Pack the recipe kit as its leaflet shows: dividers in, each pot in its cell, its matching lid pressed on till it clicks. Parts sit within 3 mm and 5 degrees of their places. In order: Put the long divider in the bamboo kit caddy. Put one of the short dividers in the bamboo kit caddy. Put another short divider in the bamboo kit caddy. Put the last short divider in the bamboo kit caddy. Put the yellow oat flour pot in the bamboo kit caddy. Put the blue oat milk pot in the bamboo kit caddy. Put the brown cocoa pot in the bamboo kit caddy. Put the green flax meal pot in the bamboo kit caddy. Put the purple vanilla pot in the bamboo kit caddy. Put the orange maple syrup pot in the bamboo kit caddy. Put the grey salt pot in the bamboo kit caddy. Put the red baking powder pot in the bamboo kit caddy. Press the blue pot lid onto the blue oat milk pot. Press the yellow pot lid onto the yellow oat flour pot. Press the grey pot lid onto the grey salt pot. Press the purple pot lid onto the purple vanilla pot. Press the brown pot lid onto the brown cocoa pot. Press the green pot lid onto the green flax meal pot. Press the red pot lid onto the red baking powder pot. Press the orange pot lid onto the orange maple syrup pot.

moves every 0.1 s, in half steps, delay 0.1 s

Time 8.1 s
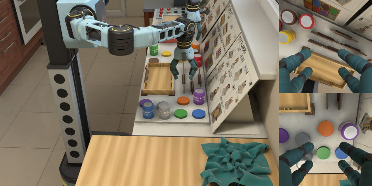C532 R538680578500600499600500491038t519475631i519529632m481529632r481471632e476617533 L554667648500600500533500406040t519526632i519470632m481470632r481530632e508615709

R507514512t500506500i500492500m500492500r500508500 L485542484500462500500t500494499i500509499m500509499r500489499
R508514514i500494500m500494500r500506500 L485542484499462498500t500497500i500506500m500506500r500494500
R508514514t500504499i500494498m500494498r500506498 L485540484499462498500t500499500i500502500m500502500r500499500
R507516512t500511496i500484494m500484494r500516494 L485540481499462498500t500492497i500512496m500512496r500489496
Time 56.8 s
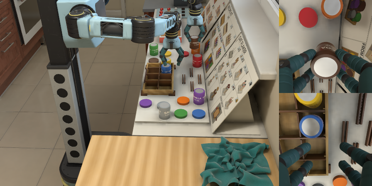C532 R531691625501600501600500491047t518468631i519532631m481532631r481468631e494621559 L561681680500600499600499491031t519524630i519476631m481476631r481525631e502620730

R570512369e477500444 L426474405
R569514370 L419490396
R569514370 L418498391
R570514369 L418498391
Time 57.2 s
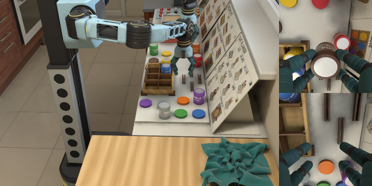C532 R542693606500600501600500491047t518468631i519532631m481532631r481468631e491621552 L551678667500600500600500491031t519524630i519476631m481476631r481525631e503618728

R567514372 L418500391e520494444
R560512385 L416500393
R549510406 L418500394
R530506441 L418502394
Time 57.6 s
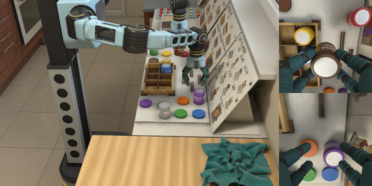C532 R554696584500600501600500491047t518468631i519532631m481532631r481468631e488624547 L536678647500600500600500491031t519524630i519476631m481476631r481525631e507617717

R513502472 L419510396
L425532404
L432554416
L450574440
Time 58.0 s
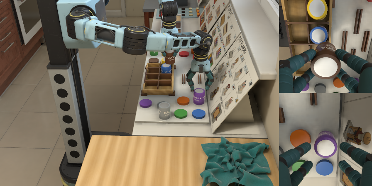C532 R556696580500600501600500491047t518468631i519532631m481532631r481468631e488624547 L525681632500600500600500491031t519524630i519476631m481476631r481525631e508618708

L469578463
L483558485
hold
L497510502
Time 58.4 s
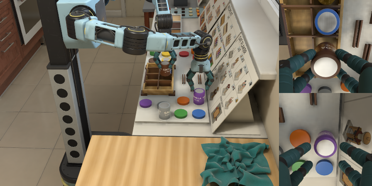C532 R556696580500600501600500491047t518468631i519532631m481532631r481468631e488624547 L520693625500600500600500491031t519523630i519476631m481476631r481525631e509624700

hold
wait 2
L498498501
L498500501
L500514500
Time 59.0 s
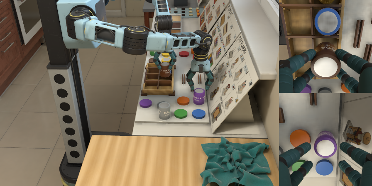C532 R556696580500600501600500491047t518468631i519532631m481532631r481468631e488624547 L520693625500600500600500491031t519523630i519476631m481476631r481525631e509624700

L502532499500502497500
L500548500
L500556503
L500550503500500500500
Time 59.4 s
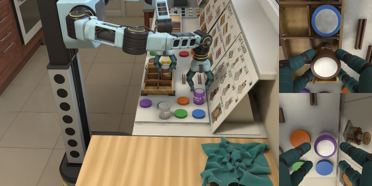C532 R556696580500600501600500491047t518468631i519532631m481532631r481468631e488624547 L520699625501600500600499490031t519523630i519476631m481476631r481525631e509626699

L498536501
L498520501
hold
hold
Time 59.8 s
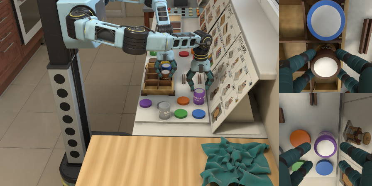C532 R556696580501600500600500491047t518468631i519532631m481532631r481468631e488624547 L520705625500600500600500490031t519524630i519476631m481476631r481525631e508630698

hold
Lt499489497i501518494m501518494r501481494
L498498501t500496499i500506498m500506498r500493498
Lt500501500i500499500m500499500r500501500
L498496501t500503500i500497500m500497500r500503500
L497488502t500505500i500496500m500496500r500505500
L497472502t499506500i500493500m500494500r500506500
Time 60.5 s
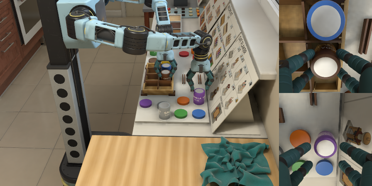C532 R556696580500600501600500491047t518468631i519532631m481532631r481468631e488624547 L521704625500600500600500490036t520526630i519474631m481473631r481528631e508629698

L496448505t499505500
L497428512i500497500m500497500r500502500
L490430543
L487444578
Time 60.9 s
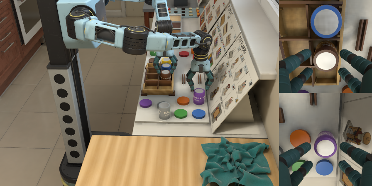C532 R556696580500600501600500491047t518468631i519532631m481532631r481468631e488624547 L520698626501600500600499490047t519532630i519468631m481468631r481532631e509626700

L482470610
L481490629
L480504637e468488621
L479508638
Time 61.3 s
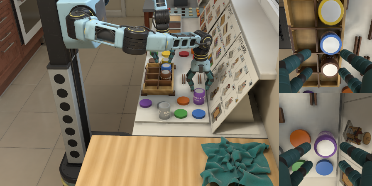C532 R556696580500600501600500491047t518468631i519532631m481532631r481468631e488624547 L518691643501600499600499490047t519532630i519468631m481468631r481532631e506622721

L479510638
L476512638
L477512640
L477512640
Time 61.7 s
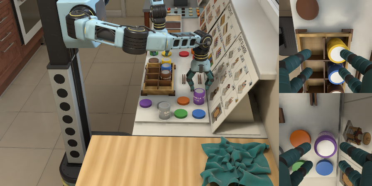C532 R556696580500600501600500491047t518468631i519532631m481532631r481468631e488624547 L515693666501600499600499490047t519532630i519468631m481468631r481532631e495621741

L479512638
L479512638
L479512638
L477512637
